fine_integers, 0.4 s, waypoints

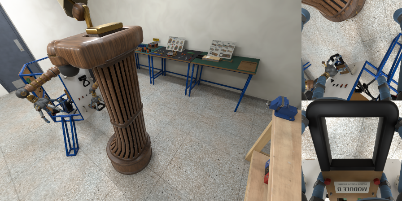R 650 -205 561, 2 0 -100, 72 70 1, 183, tips 0 -105 179, 99 8 181, 8 97 181, -95 -7 181. L 465 353 985, -24 -34 -91, -22 93 -29, 195, tips 0 110 179, 110 0 179, 0 -110 179, -110 0 179. Base. Camera -821 714 1759, 40 -68 -61, -89 -46 -7
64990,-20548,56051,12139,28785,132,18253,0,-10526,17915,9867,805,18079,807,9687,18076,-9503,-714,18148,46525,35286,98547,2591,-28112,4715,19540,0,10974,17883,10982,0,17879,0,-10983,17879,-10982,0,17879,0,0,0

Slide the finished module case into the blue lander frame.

68411,-20620,55958,12096,28670,108,16741,400,-7636,18410,6364,-2311,18277,-2300,5949,18092,-5796,2243,18152,46530,35323,98532,2592,-28102,4723,19540,0,10976,17882,10985,0,17878,0,-10984,17878,-10985,0,17878,2,4,-1
